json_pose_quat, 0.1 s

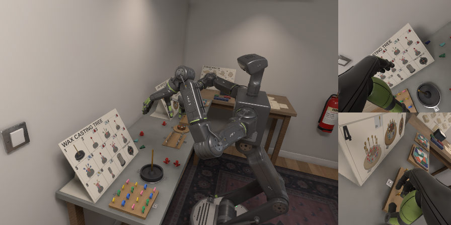R 485 -272 48, 7 0 -100, 4 -100 0, 20, tips 17 23 106, 17 71 108, 7 44 74, -10 40 66, -22 39 60. L 427 390 360, 1 0 -100, -100 -1 -1, 96, tips 15 12 123, 21 -106 124, 4 -106 125, -13 -107 122, -28 -104 102. Base. Camera 132 1189 736, 27 -88 -40, -94 -32 7
{"right": {"position": [0.485, -0.272, 0.048], "rotation": [0.000, 0.999, 0.018, 0.037], "gripper": 0.020, "thumb": [0.017, 0.023, 0.106], "index": [0.017, 0.071, 0.108], "middle": [0.007, 0.044, 0.074], "ring": [-0.010, 0.040, 0.066], "little": [-0.022, 0.039, 0.060]}, "left": {"position": [0.427, 0.390, 0.360], "rotation": [0.004, -0.710, 0.705, -0.003], "gripper": 0.096, "thumb": [0.015, 0.012, 0.123], "index": [0.021, -0.106, 0.124], "middle": [0.004, -0.106, 0.125], "ring": [-0.013, -0.107, 0.122], "little": [-0.028, -0.104, 0.102]}, "base": [0.000, 0.000, 0.000]}

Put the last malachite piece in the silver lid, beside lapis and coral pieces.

{"right": {"position": [0.503, -0.214, 0.048], "rotation": [-0.008, 0.990, 0.135, 0.044], "thumb": [0.017, 0.022, 0.106], "little": [-0.021, 0.039, 0.060]}}
